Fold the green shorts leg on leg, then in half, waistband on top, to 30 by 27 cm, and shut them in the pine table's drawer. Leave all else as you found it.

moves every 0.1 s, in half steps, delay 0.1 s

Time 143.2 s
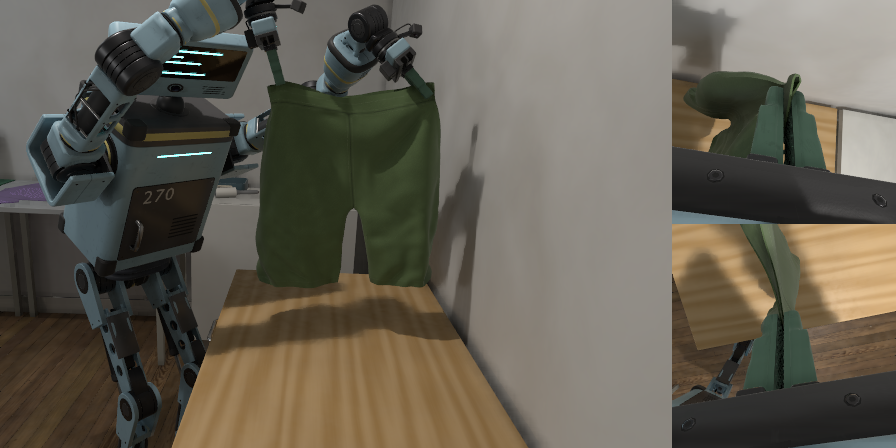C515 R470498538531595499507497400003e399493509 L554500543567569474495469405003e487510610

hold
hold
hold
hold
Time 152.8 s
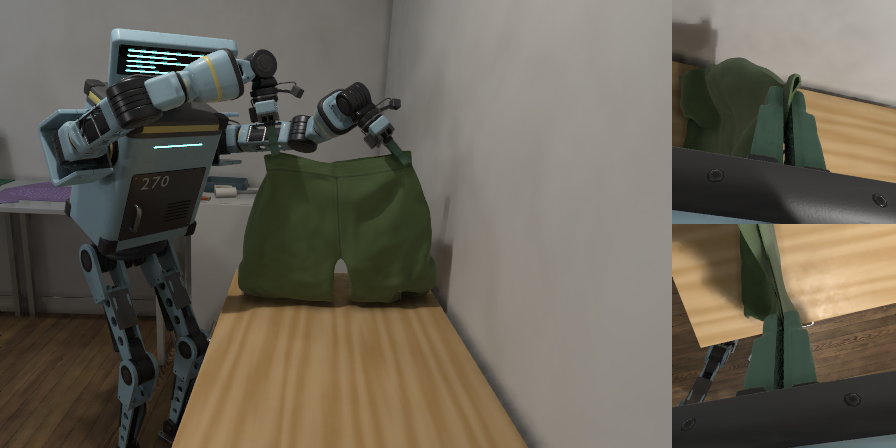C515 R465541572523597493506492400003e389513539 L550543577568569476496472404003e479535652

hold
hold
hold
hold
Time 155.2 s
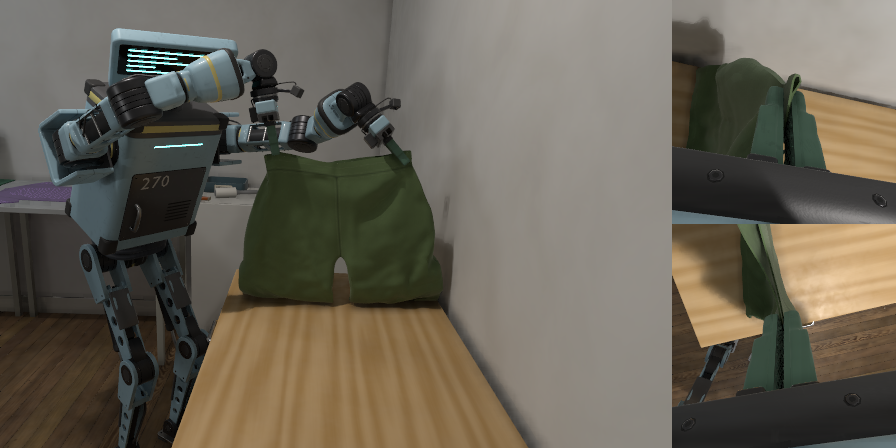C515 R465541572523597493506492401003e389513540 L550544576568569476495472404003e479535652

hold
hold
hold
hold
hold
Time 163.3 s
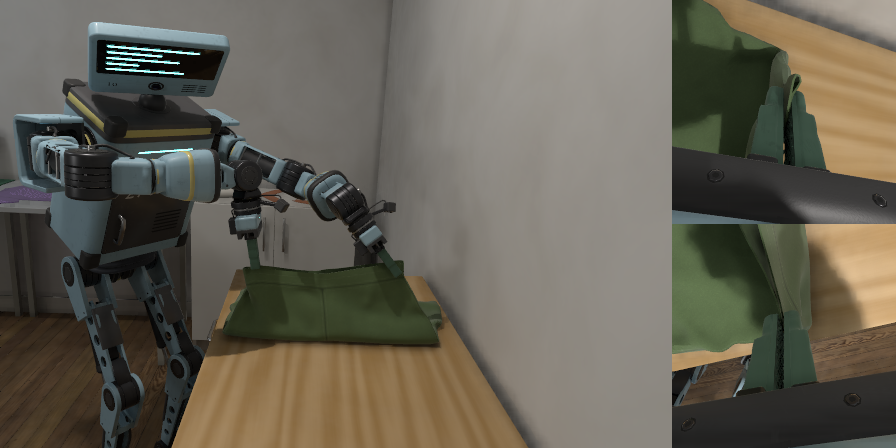C515 R460603530517598495505494400003e385546493 L544605534563574478497474404003e476566616

B513485500
B519478501
B524473501
L501502497 B527469501
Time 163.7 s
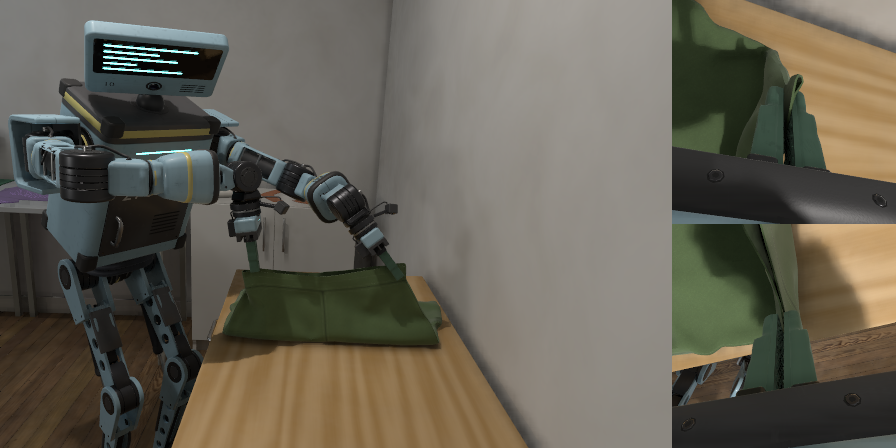C515 R461603523517598495506494400003e386546485 L545605527563574478497474404003e477566608

B528468501
B527469501
B524472501
B520476500
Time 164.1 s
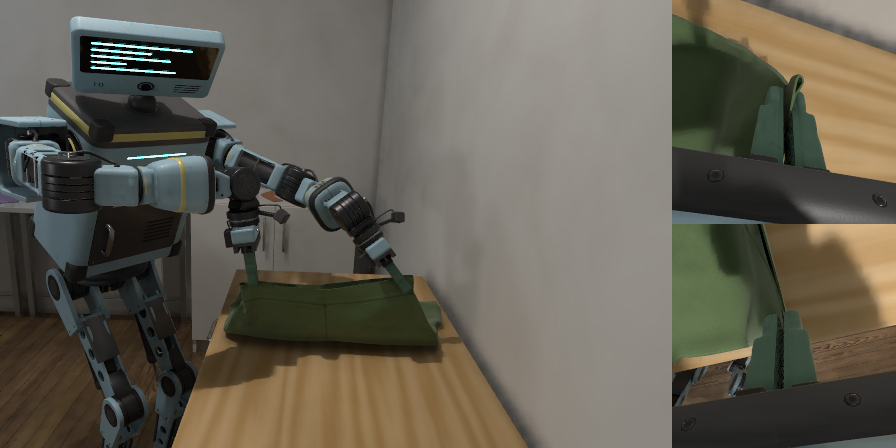C515 R463603504517598495506494400003e388546467 L547605509563574478497474404003e478566590

B515483500
B509490500
hold
hold
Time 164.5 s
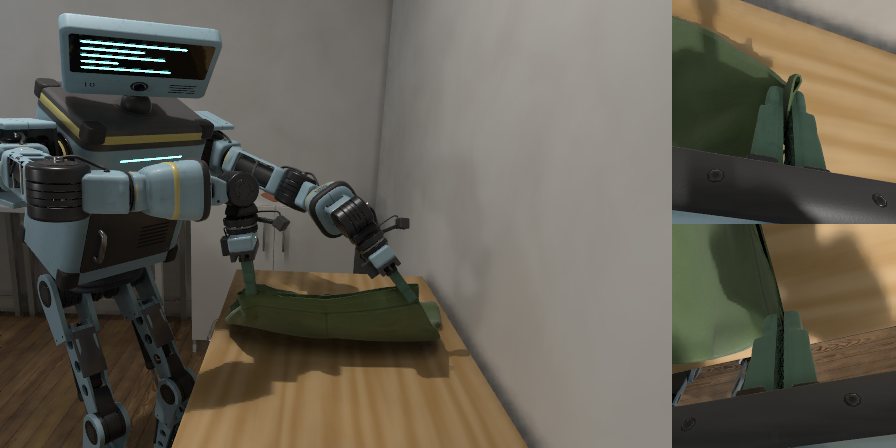C515 R463603494517599496506495400003e388546456 L548605498564574478497474403003e479566580

hold
hold
hold
hold
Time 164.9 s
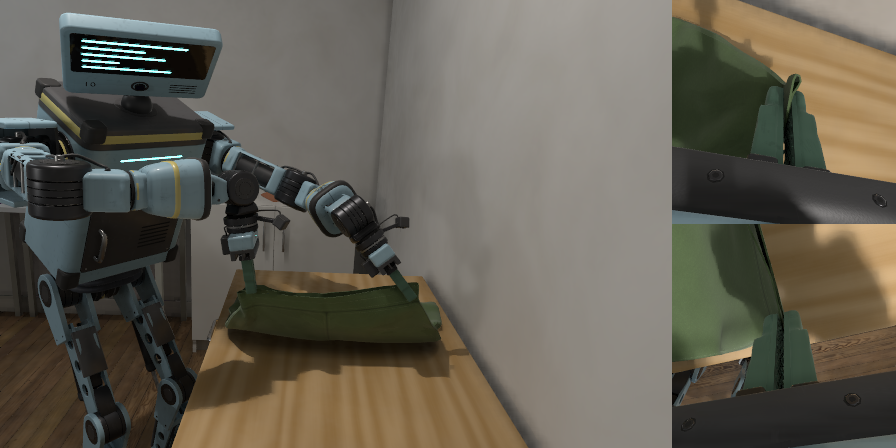C515 R463603495517598495506494400003e388546456 L548605499564574478497474404003e479566580

hold
R500520500 L500522500
R502544499501500502500 L502544499501500502500
R504556498 L504556498
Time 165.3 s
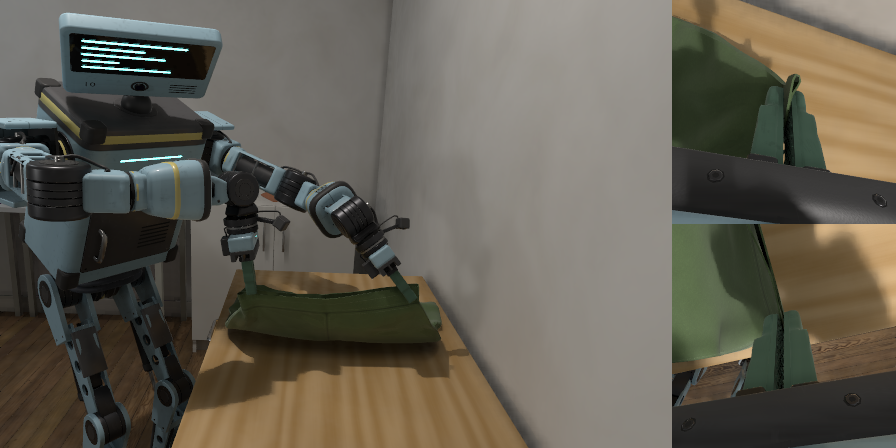C515 R463604494517598495506494400003e389547456 L548606498564574478497474404003e479566580

R503552496 L504550498
R500552500499500503500 L503552501501500502500
R502550499 L503552501
R504552498 L504550498
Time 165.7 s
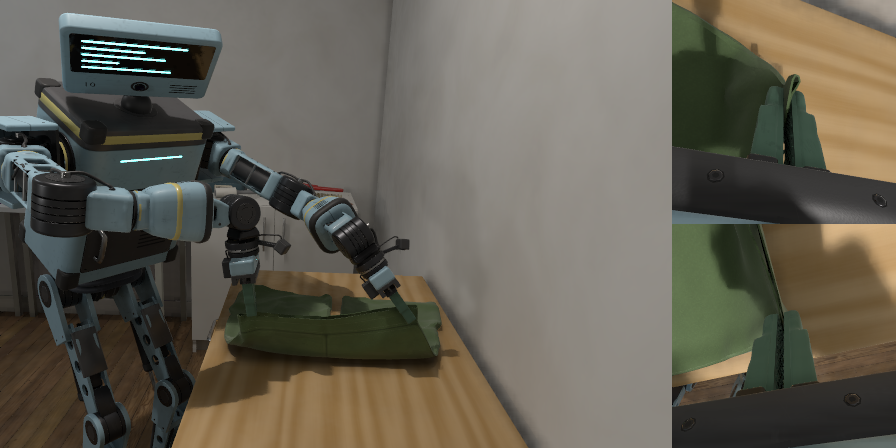C515 R464616494515599496506495400003e390553457 L548619498562575479498474403003e476570576

R501552497501500502500 L504552498501502502500
R502548499 L502548499
R502544499 L501546502501500502500
R502530499 L501532502e462486452
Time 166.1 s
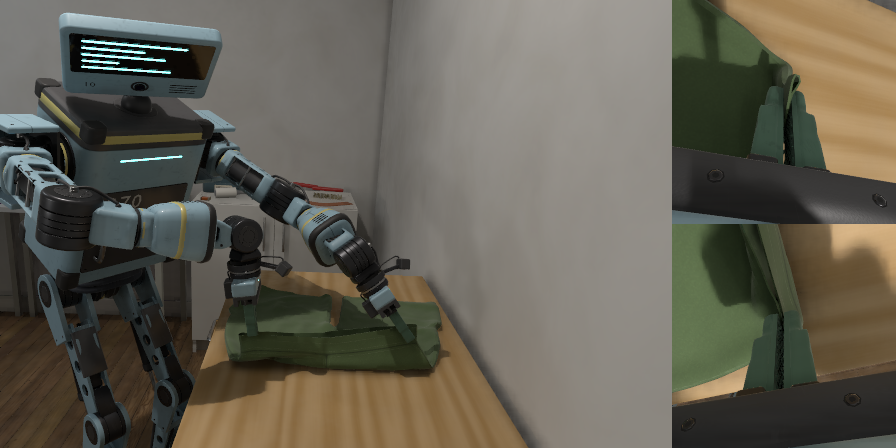C515 R465627493514599496506495400003e390559459 L549630498561576478497475403003e470572570

Le481490476
L500500500
R500498500
hold
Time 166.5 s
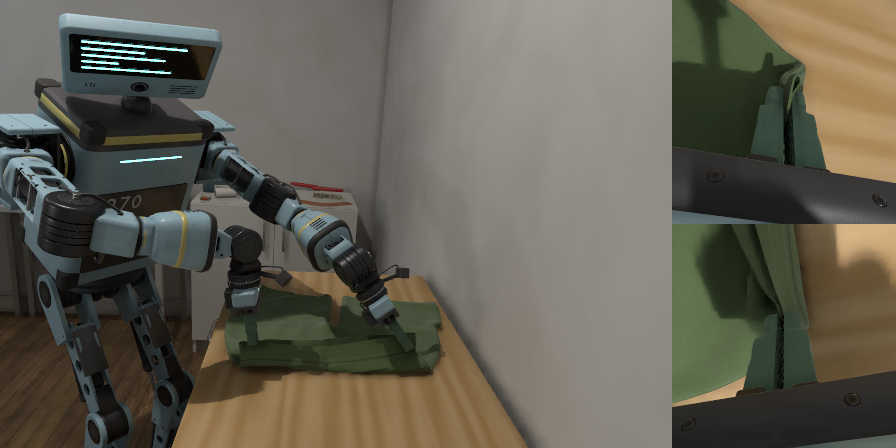C515 R465631493514599496506495400003e391561460 L549634498561576479498475403003e465570564

hold
hold
hold
B502497500
B507491500
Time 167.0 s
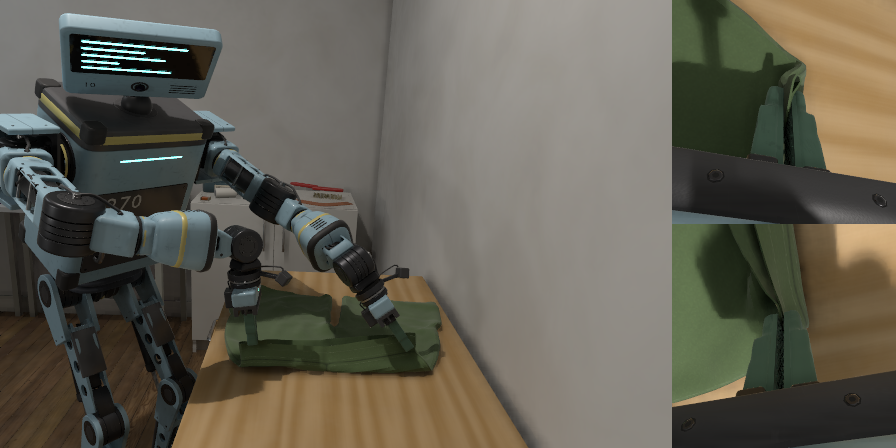C515 R465631493514599496506495400003e391562460 L549634498561577479498475403003e465570564

B514483499
R500502496501500502500 B519475499
B522471499
B524469499
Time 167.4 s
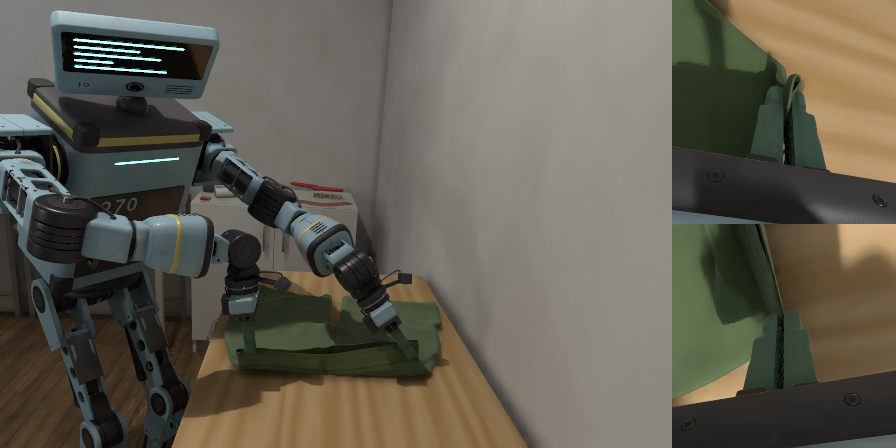C515 R465631483513599496506495400003e391561451 L549634487561577479498475403003e466570555

B524469499
B522472499
B518477499
B513483499
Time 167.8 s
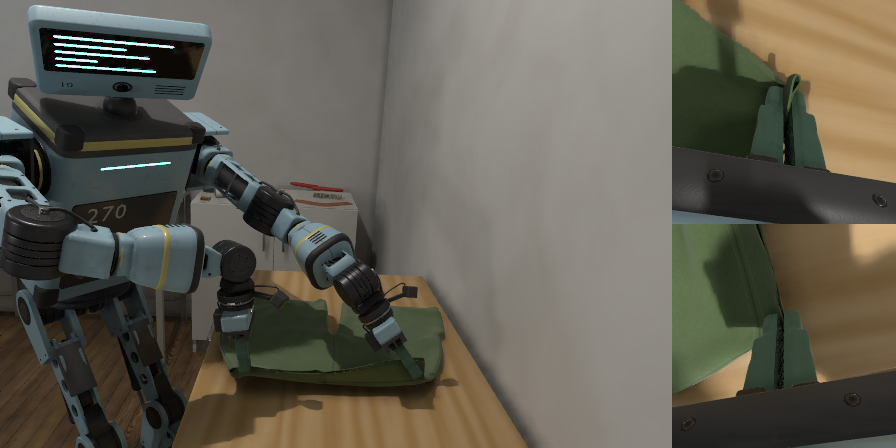C515 R465631465513599496506496400003e391561434 L549634470561577479497475403003e466570538

B507491500
hold
hold
hold
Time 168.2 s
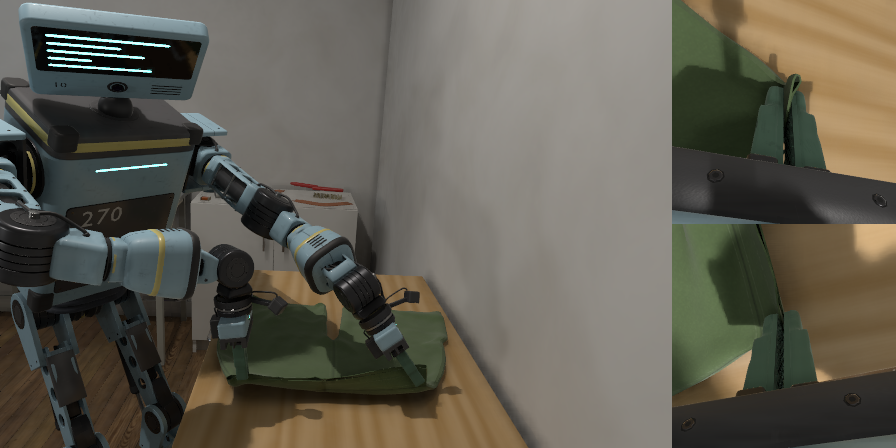C515 R465631461513599496506496400003e391562428 L549634465561577479497475403003e466570532

hold
hold
L500500500
R500500500
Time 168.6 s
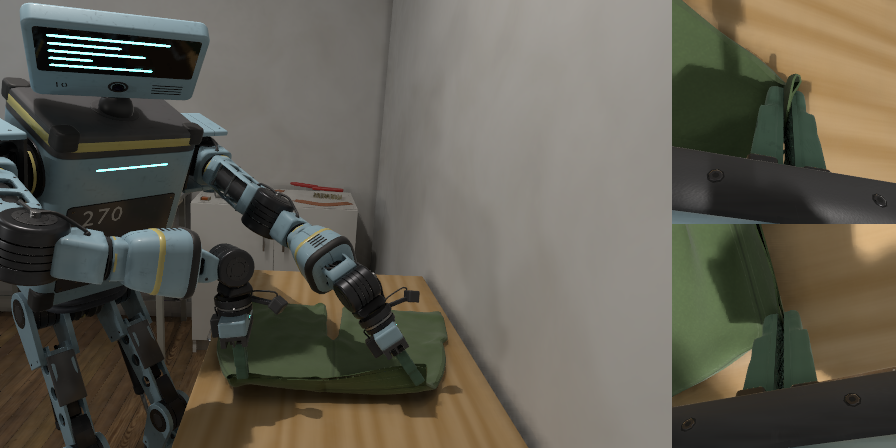C515 R465631461513599496506495400003e391561428 L549634465561577479497475403003e466570532

hold
hold
R500508496 L501504497497500495500e505510506
R500518491 L501510493497500490500e504518512
